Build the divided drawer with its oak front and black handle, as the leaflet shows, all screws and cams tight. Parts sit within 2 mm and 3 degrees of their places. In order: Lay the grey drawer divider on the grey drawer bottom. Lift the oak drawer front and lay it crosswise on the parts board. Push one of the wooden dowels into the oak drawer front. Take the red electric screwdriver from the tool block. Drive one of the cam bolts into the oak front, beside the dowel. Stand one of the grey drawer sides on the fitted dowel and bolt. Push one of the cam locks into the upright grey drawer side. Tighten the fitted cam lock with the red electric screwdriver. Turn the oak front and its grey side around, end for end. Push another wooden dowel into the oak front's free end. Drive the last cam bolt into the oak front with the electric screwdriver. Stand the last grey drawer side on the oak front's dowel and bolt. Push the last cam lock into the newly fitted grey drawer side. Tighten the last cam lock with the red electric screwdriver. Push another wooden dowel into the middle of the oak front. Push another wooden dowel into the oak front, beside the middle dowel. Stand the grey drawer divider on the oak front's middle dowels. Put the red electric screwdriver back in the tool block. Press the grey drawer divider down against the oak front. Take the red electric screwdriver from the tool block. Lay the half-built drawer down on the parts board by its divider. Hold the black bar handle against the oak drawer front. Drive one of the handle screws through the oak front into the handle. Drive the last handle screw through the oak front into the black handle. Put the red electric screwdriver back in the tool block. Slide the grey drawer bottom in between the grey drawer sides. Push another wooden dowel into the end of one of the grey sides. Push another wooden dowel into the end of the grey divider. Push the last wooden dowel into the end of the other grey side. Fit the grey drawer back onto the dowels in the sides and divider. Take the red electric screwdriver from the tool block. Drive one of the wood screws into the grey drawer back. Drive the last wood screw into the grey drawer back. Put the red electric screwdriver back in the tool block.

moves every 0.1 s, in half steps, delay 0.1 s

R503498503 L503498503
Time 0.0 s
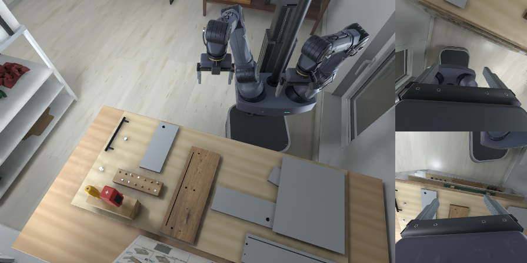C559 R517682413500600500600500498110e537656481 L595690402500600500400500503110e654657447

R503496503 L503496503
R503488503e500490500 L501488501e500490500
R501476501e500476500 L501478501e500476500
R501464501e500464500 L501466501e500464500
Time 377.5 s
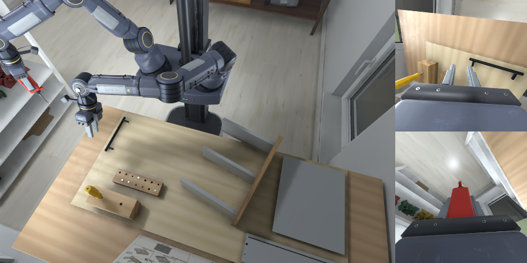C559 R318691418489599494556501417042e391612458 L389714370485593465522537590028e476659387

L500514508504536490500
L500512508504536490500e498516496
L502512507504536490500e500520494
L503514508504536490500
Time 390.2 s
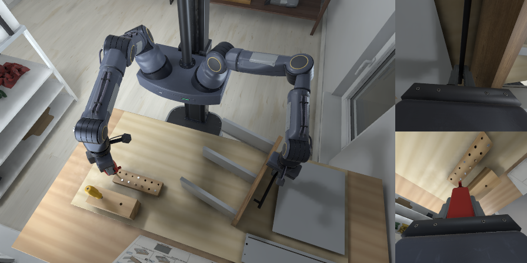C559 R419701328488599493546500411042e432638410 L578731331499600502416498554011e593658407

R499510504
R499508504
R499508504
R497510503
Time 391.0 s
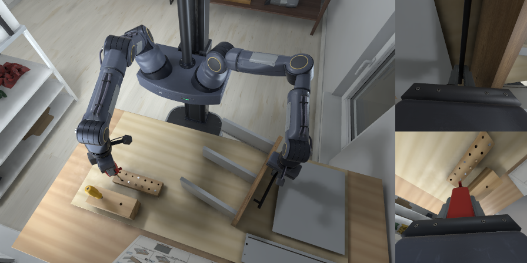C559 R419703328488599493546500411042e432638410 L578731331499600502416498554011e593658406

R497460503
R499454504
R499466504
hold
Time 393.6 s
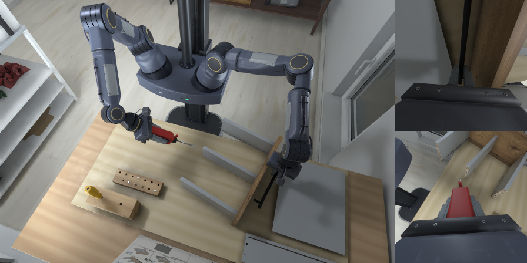C559 R468713367571570499513485402042e418620426 L578731331499600502416498554011e593658406

R582532543505518467500
R582530538504520469500
R583528531501522469500e474550460
R581526524500524470500e473562455
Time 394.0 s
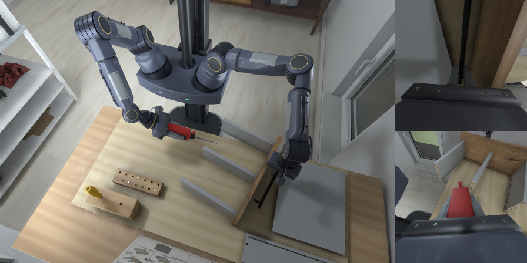C559 R486720375584553489496486401042e412625422 L578731331499600502416498554011e593658406

R583524518501524472500e477576448
R582522514501526472500e493584445
R581520508501526472500e518584447
R582520501501528472500
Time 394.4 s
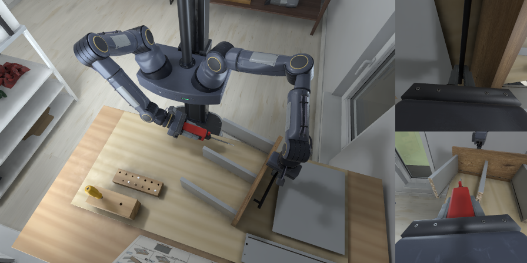C559 R503726377590535474476490403042e408639413 L578731331499600502416498554011e593658406

R580518491500528473500
R577516486499530475500
R567512479499528477500
R561510477497526479500 L497496503
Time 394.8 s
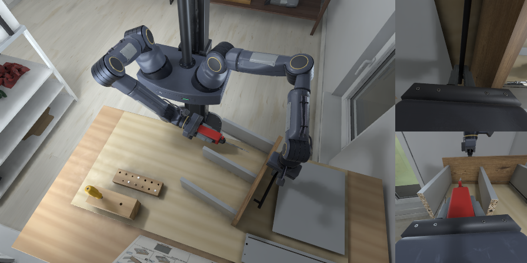C559 R519730375588520456456496410042e419654403 L578731331499600502416498554011e593658406

R552504474498518485500
R541500478498510493500
R534496480
R530496484499502499500
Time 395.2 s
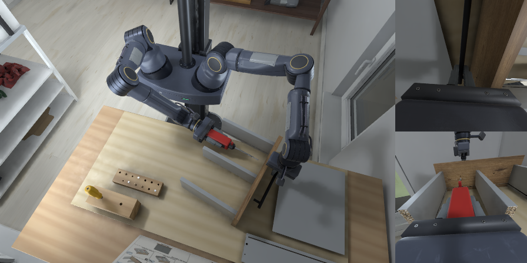C559 R530731369584512447446500416042e430663400 L578731331499600502416498554011e593658406

R516496491
hold
hold
hold
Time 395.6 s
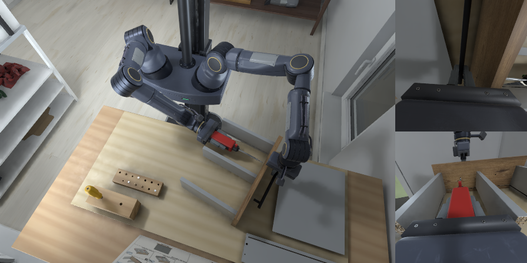C559 R533731367583512446446500416042e433664400 L578731331499600502416498554011e593658406

hold
hold
R499496501
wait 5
R504498501 L495496506
R507498501 L491496508497500500500
L488496508
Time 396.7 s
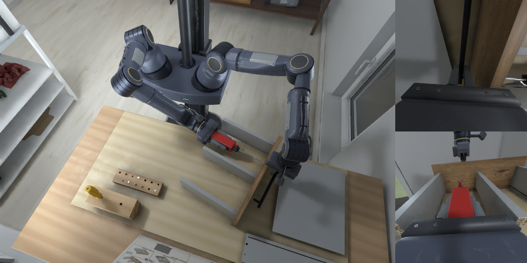C559 R533731367583512446446500416042e433664400 L578731332499600502416498554011e593658407

R500498503 L488496508
hold
L497496503499500501500
hold
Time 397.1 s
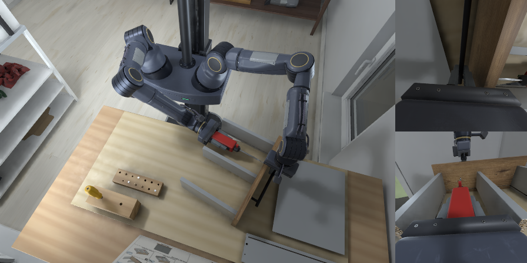C559 R534731367583512446446500416042e434665400 L576730333499600501416499554011e593657408

hold
L497498503
R500496503
hold
hold
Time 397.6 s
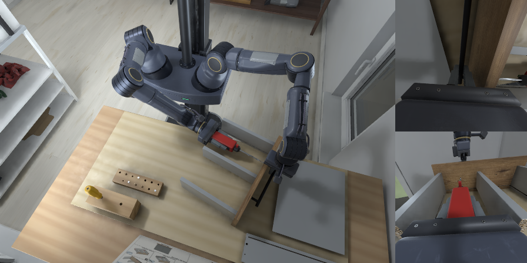C559 R534731367583512446446500416042e434665400 L576731333499600501416498554011e593657408

R499496501
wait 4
R501496501
R503496500
R504496498
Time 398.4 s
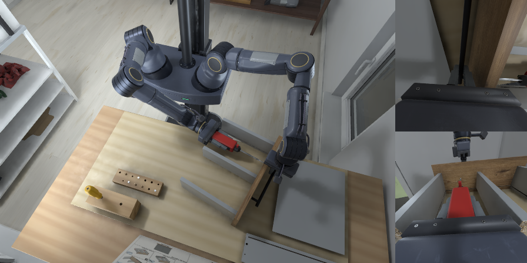C559 R534731367583512446446500416042e434664400 L576731333499600501416498554011e593657408

R504496498
hold
hold
hold
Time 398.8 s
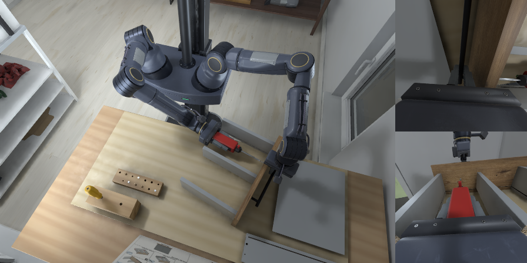C559 R535731366583512446446500416042e435665400 L576731333499600501416498554011e593657408

R500498503
R506498500
R508496497
R510496495
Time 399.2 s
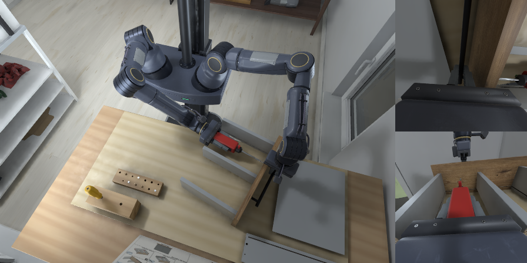C559 R536731366583512446446500416042e435665400 L576731333499600501416498554011e593657408

R510496495
R507496498
hold
hold
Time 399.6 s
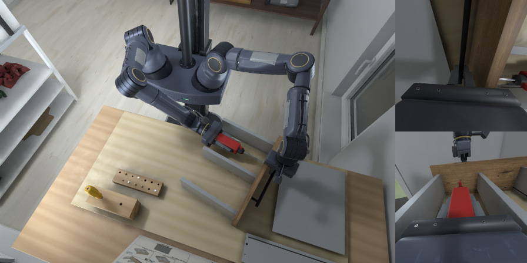C559 R538731364583512446446500416042e437665400 L576731333499600501416498554011e593657408

L497496503
hold
L497496503
L497496503
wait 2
R503496500
R506496500
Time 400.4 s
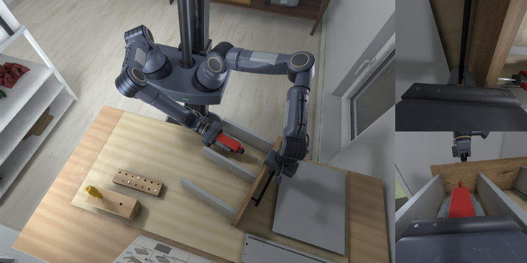C559 R538731364583512446446500416042e437665400 L576731333499600501416498554011e593657408

hold
L497496503500500500500
hold
hold
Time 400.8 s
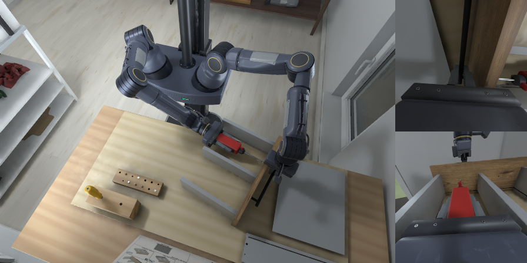C559 R539731364584512446446500416042e437665400 L576731333499600501416499554011e593657408

R501496499 L495496503
R504496498 L492496506
R504496498 L489498506
R507496498 L488498508
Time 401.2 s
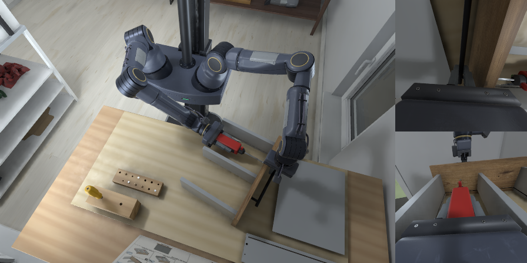C559 R539731364584512446446500416042e437665400 L576730333500600500416500554011e593656408

L488498508
hold
R507494495
hold
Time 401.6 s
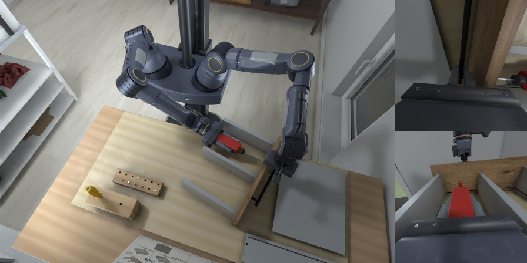C559 R539731364584512447446500416042e438666400 L576730333500600500416500554011e593656408

hold
hold
hold
hold
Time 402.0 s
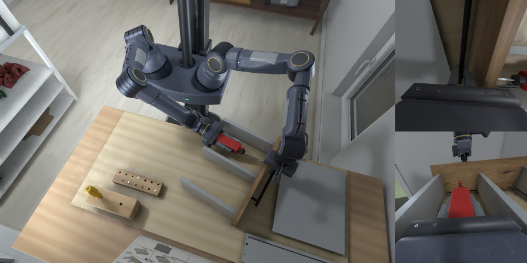C559 R539731364584512447446500416042e437666400 L576730333500600500416500554011e593656408

hold
L486498506503500505500
hold
hold
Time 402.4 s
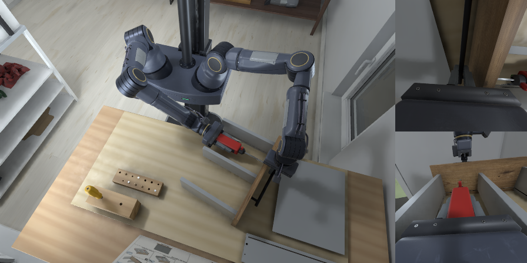C559 R539731364584512447446500416042e437666400 L576730333500600501416500554011e593656408

hold
hold
L488498508
hold
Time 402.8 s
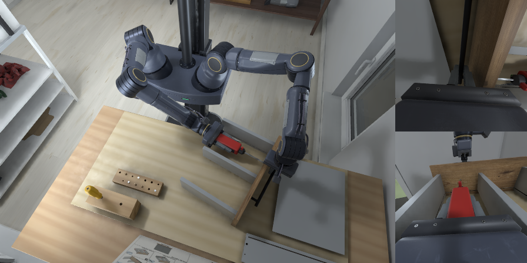C559 R539731364584512447446500416042e437666400 L576730333500600501416499554011e593656408

hold
L488498508502500504500
hold
hold
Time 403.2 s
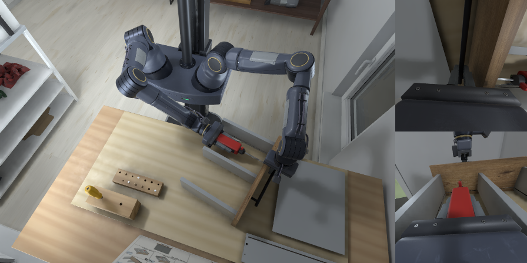C559 R539731364584512447446500416042e438666400 L576731333500600501416499554011e593656408

R508496497 L488498508
L488498508502500504500
hold
hold
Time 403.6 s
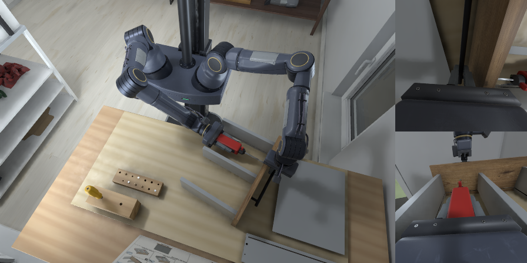C559 R539731364584512447446500416042e438666400 L576731333500600501416499554011e593656408

hold
hold
R508494497 L486498509
R511494494 L484498509503500505500
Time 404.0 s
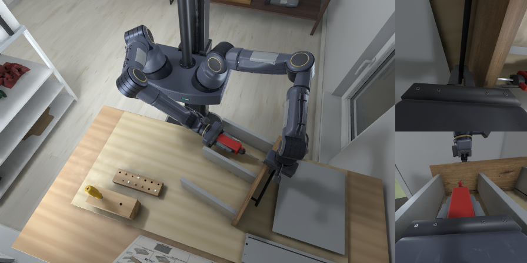C559 R539731364584512447446500416042e438666400 L576731333500600501416499554011e593656408

R512494492
R514494491 L481498510
L479498511502498507500
hold
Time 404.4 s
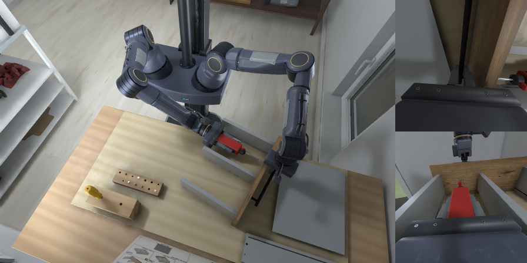C559 R539731364584512447447500415042e438666400 L576730333500600501416500554011e593656408

hold
hold
hold
hold
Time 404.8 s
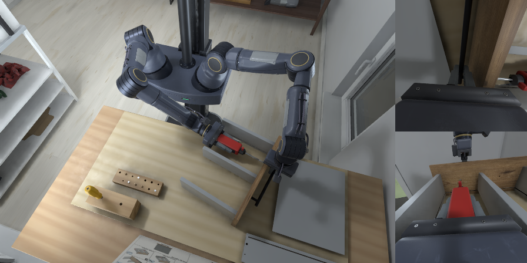C559 R539731364584512447446500416042e438666400 L576730333500600500416500554011e593656408

hold
R514494494 L481500510
R515494492 L481502510505500507500
hold
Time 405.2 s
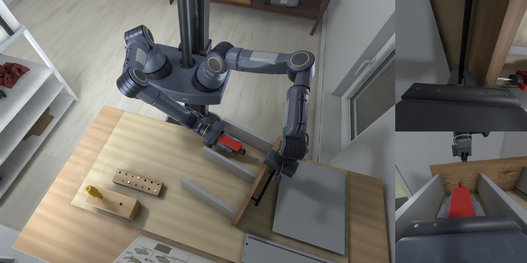C559 R540731364584512447446500416042e438666400 L576731333499600500416499554011e593656408

hold
hold
hold
hold
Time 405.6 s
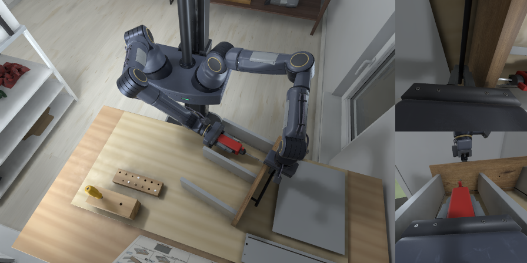C559 R540731363584512447446500416042e438666400 L576731333499600501416499554011e593656408

R515492492 L481496510
hold
hold
R515494492
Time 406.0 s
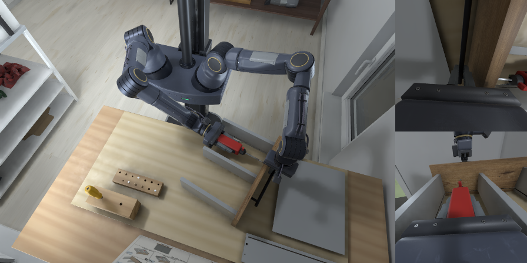C559 R540731363584512447446498416042e438666400 L576731333499600501416499554011e593656408

hold
hold
hold
hold
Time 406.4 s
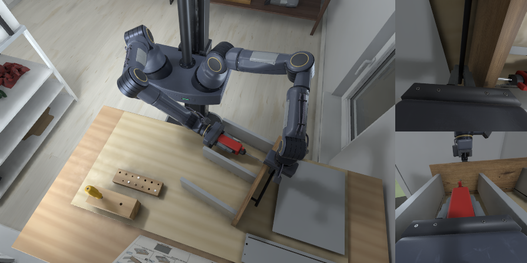C559 R540731363584512446446498416042e439666400 L576731333499600501416499554011e593656408

hold
hold
hold
L479496508
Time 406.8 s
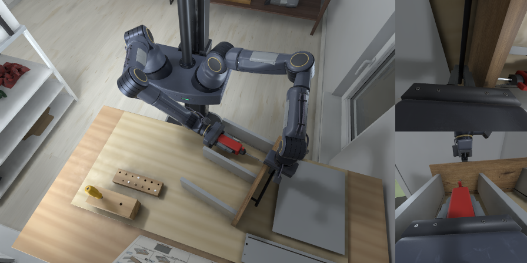C559 R540731363584512446446498416042e439666400 L576731333499600501416499554011e593656408

hold
hold
hold
R515492492
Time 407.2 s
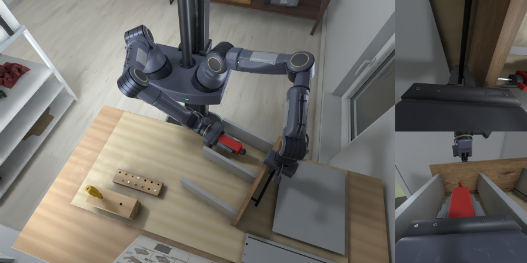C559 R540731363584512446446498416042e439666400 L576731333499600501416499554011e593656408

hold
L479496508502502507500
hold
hold
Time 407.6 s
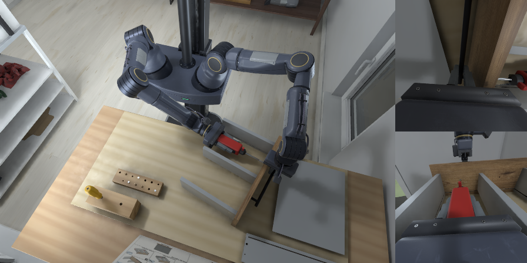C559 R540731363584512446446498416042e439666400 L576731333499600501416499554011e593656408

hold
hold
hold
hold
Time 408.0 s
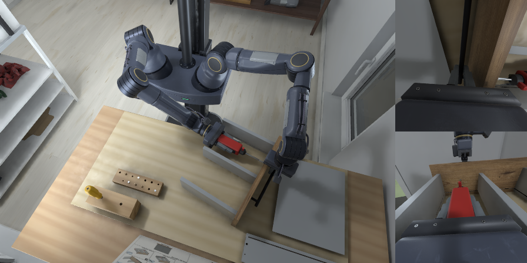C559 R540731363584512447446499416042e439666400 L576731333499600501416499554011e593656408

hold
hold
hold
hold
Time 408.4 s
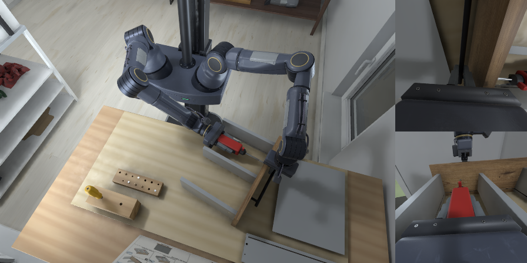C559 R540731363584512446446498416042e439666400 L576731333499600501416499554011e593656408

hold
hold
hold
hold
L479496508505500507500
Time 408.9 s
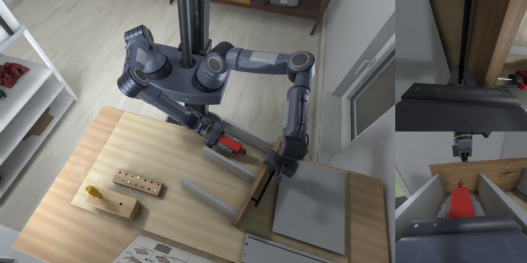C559 R540731363584512446446498416042e439666400 L576731333499600501416499554011e593656408

hold
hold
hold
R512494495 L481496507
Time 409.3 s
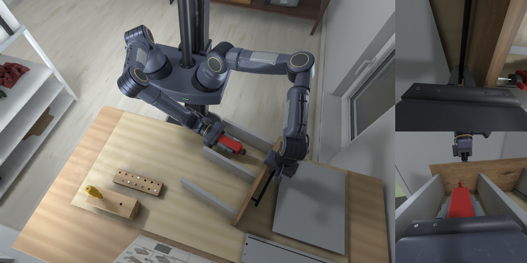C559 R540731363584512446446498416042e439666400 L576731333499600501416498554011e593656408

R508494497 L483496504
R506494500501500499500 L486496504
R503496500 L487496502e502516494
R500496503 L492496500e503514497
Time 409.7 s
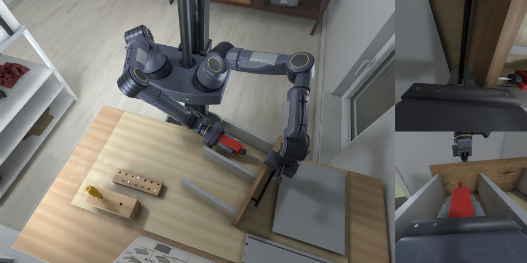C559 R540731363584512446446499416042e439666400 L576731333498600502416497554011e593657407

R496498504 L493496499
R496496504500500500500
hold
hold
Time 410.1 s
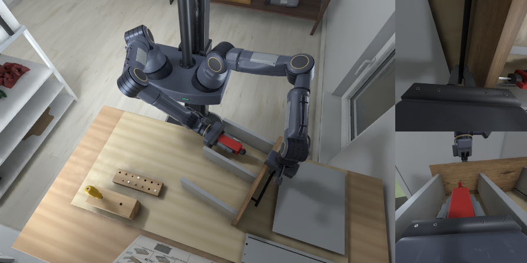C559 R540731363584512446446499416042e438666400 L576731333497600503416496554011e593658407

hold
hold
hold
hold
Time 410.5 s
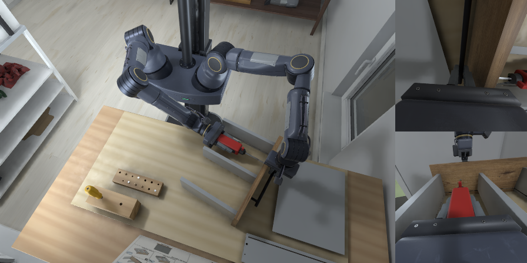C559 R540731363584512446446498416042e438665400 L576731333497600504416495554011e593658407

L493496499499500501513
hold
hold
hold
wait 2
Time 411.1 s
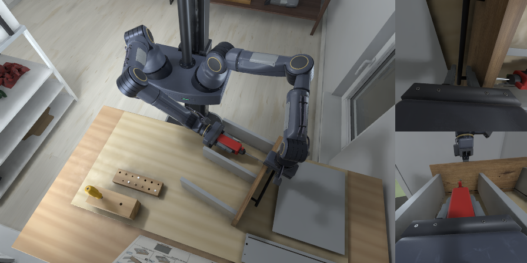C559 R539731363584512447446499416042e438665400 L575730332496600503416495554024e593658406

hold
L500498503
hold
hold
hold
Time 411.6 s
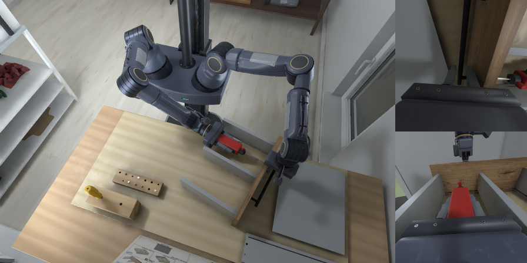C559 R540731363584512447446498416042e438665400 L575731332496600503416495554024e593658407

R484498512 L493498493499500499500
R466498523 L486498482
R456498528 L474498463497500497500
R459498525 L466500451498500496500
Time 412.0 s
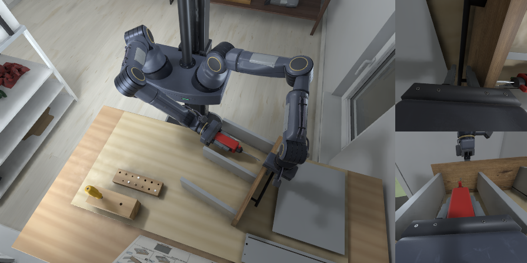C559 R535731366583512446446499416042e436665400 L574731330496600503416496554024e592659405

R474500517 L460502440497500495500
R489498506 L460500437497500495500e458526439
L461500439497500495500
L464500444
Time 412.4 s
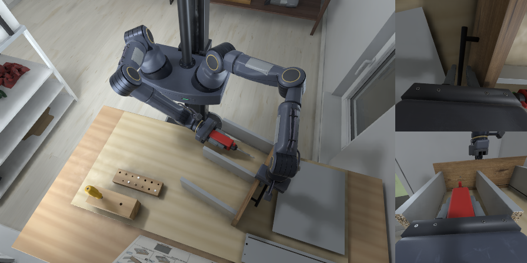C559 R531732369583512446446498416042e433663400 L565731317500600501416499554024e584662394

L472500456497500497500
L481498473497500497500
L491498489
hold
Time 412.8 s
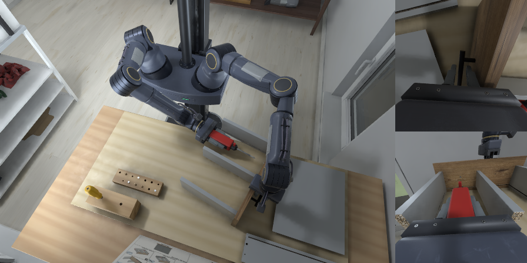C559 R531732369584512446446498416042e433663400 L560732309501600500416501554024e576665386

hold
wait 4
L500504503
L500508503
L500508503
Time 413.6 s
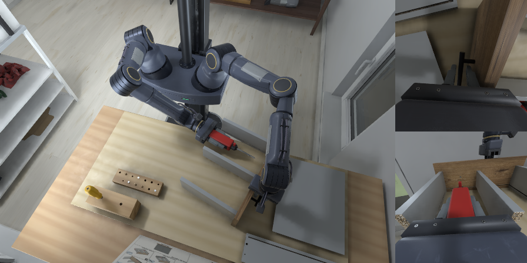C559 R531732369584512446446498416042e433663400 L560732309502600499416502554024e576665386

L500502503
hold
hold
L499496501500500500476
hold
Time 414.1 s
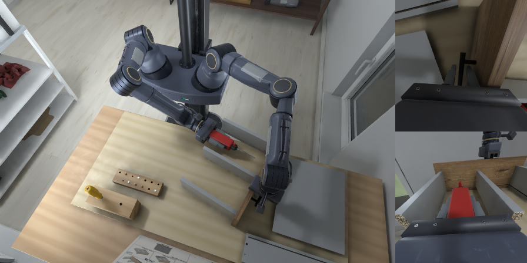C559 R531732369584512446446498416042e433663400 L560733309502600499416502554024e576666386

L497498503
hold
hold
hold
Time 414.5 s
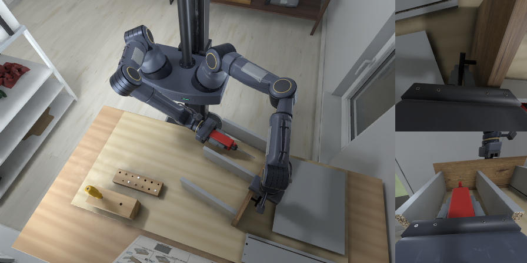C559 R531732369584512446446498416042e433663400 L560733309502600500416502554011e576666385

hold
hold
L499494504497500500500
L497492503496500502500
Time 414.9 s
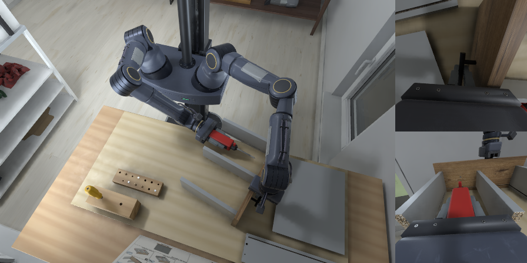C559 R531732369584512446446498416042e433663400 L560733309502600500416502554011e576666385

L497490503495500503500
L497488503495500503500
hold
hold
